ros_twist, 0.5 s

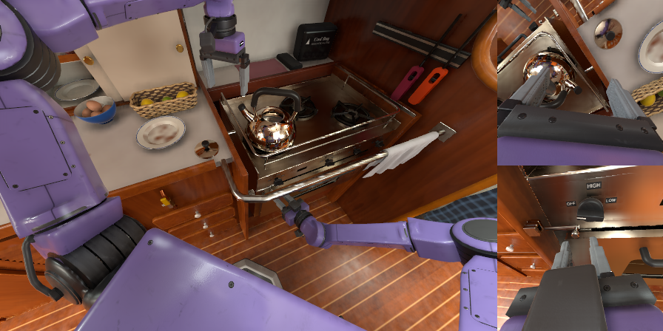R 450 27 783, 56 76 -35, 81 -58 3, 32. L 522 262 1180, 0 0 -100, 0 100 0, 94. Camera 118 29 1436, 54 22 -81, 38 -92 0

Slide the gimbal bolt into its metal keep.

right_twist: {linear: {x: -0.004, y: 0.005, z: 0.007}, angular: {x: 0.01, y: 0.01, z: 0.00}}
right_gripper: {position: 0.032}
left_twist: {linear: {x: 0.000, y: 0.000, z: 0.000}, angular: {x: 0.00, y: 0.00, z: 0.00}}
left_gripper: {position: 0.094}
